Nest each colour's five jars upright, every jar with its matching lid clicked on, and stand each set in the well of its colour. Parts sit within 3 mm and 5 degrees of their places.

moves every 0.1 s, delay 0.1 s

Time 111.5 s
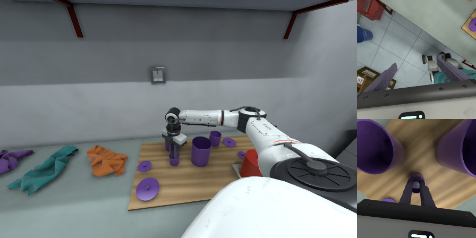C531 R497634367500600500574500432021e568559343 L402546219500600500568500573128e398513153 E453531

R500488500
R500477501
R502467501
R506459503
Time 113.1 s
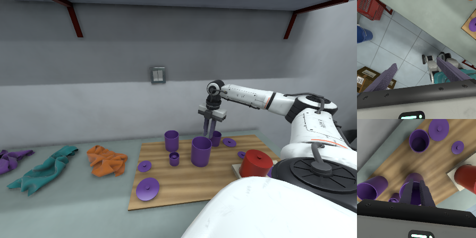C531 R546607381500600500573500431021e597542328 L402546219500600500568500573128e398513152 E453531

R549508503
R547514502e517494481
R546520500
R545524499500501500500
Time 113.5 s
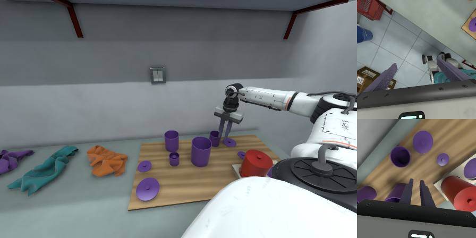C531 R567612382499600500573500431021e606538319 L402547219500600500568500573128e398513153 E453531

R544527497
R543528496
R542528495
R539525495
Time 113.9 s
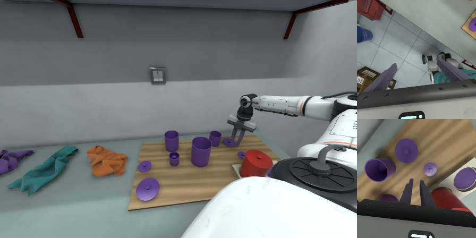C531 R587624380499600500572500431021e610535313 L402547219500600500568500573128e398513152 E453531

R534521495501501499500
R524516496
R514510497
R507504498
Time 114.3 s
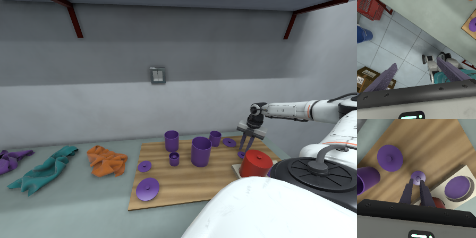C531 R599632378500600500572500430021e612534310 L402547219500600500568500573128e398513152 E453531

hold
R500500500
hold
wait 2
R500503500500500500511
